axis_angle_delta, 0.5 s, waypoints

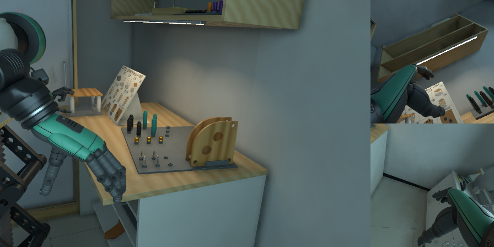R 401 -548 1035, 0 0 -100, 100 0 0, 96, tips 15 -12 123, 21 106 124, 4 106 125, -13 107 122, -28 104 102. L 142 500 925, 99 3 -14, -14 -2 -99, 79, tips 15 1 124, 23 -92 126, 6 -95 125, -10 -40 67, -22 -39 60. Base. Camera 494 -1023 1303, 14 95 -29, 99 -12 8

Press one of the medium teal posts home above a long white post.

right position: 0.0 0.0 0.0
left position: 11.5 -4.2 0.6; rotation: -0.63 0.67 0.40 18.8; gripper: 4.3; thumb: 0.0 -1.8 0.0; index: 0.1 1.8 0.0; middle: 0.0 1.9 0.0; ring: 0.0 0.0 0.0; little: 0.1 0.0 0.0
